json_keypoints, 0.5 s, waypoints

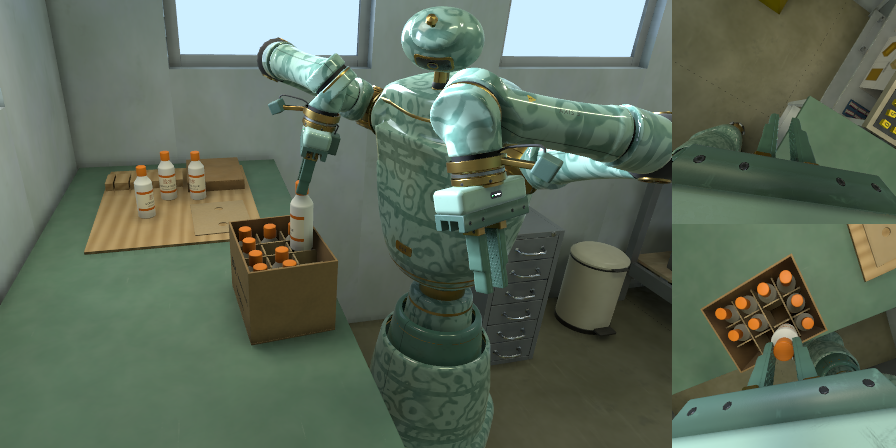R 454 15 257, 20 -12 -97, -48 -88 1, 25. L 457 487 294, -1 35 -94, 100 0 -1, 16. Base. Camera 919 825 617, -51 -75 -43, -84 55 4
{"right": {"points": [429.5, 30.1, 373.6, 464.5, 34.8, 256.8, 443.0, -4.3, 257.3]}, "left": {"points": [458.3, 445.0, 406.5, 475.0, 486.9, 293.9, 439.0, 486.9, 294.3]}, "base": [0.0, 0.0, 0.000]}

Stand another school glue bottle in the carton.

{"right": {"points": [429.5, 29.4, 314.9, 458.6, 23.3, 198.2, 448.9, 5.8, 198.4]}}
